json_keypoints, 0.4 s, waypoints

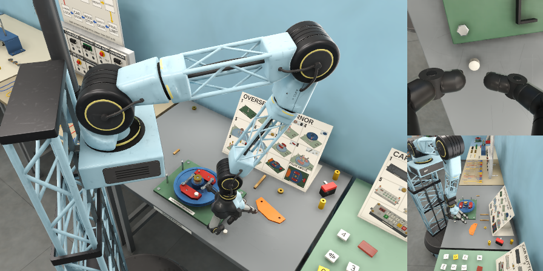R 383 -21 43, 0 -1 -100, 88 47 0, 20, tips 0 -23 158, 30 125 157, 0 20 160, -30 124 157. Base. Camera 132 -741 1151, 17 73 -66, 97 -22 0
{"arm": {"points": [383.2, -19.9, 163.3, 365.4, -30.3, 43.4, 400.9, -11.6, 43.2], "thumb": [0.0, -23.3, 158.3], "index": [30.3, 124.7, 157.1], "middle": [0.0, 20.2, 160.4], "ring": [-30.3, 124.5, 156.9]}, "base": [0.0, 0.0, 0.000]}

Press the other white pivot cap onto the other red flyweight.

{"arm": {"points": [382.6, -19.2, 132.6, 364.8, -29.6, 12.7, 400.6, -10.8, 12.5], "thumb": [0.0, -23.8, 158.3], "index": [30.3, 124.6, 157.1], "middle": [0.0, 20.3, 160.3]}}
